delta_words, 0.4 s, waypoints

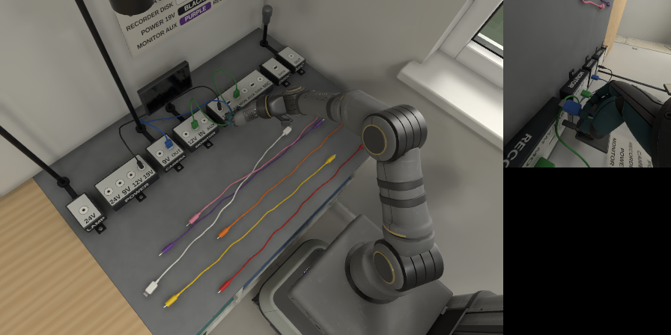R -28 779 561, -54 58 61, -75 0 -66, 0, tips 14 30 91, 16 44 93, 6 38 52. Base. Camera 1655, 4 90 44, 100 -5 0

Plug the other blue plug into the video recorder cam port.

R left 15 up 5 away 15 tipaway 0 open 1t502513492i503487490m500500500 B500500500
